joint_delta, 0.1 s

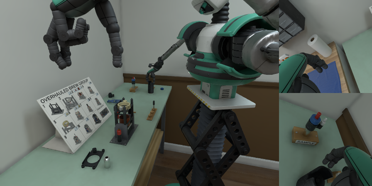R joints 64 112 -112 82 70 -14 54, 170 -763 112, 0 1 -100, 54 -84 0, 66, tips 15 7 124, 24 87 126, 6 87 125, -10 41 66, -21 39 60. L joints 82 78 -46 95 88 -89 6, 459 416 504, 0 -1 -100, -98 18 0, 80, tips 15 1 124, 24 -94 126, 7 -95 126, -10 -40 66, -22 -39 59. Torso joints 412. Base. Camera 397 722 551, -8 -94 -35, -100 9 -2

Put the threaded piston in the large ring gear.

R507490484492480508524501t500500500i500501500m500500500r500500500l500500500 L500500500500500500500501t500500500i500500500m500500500r500500500l500500500 B500500500
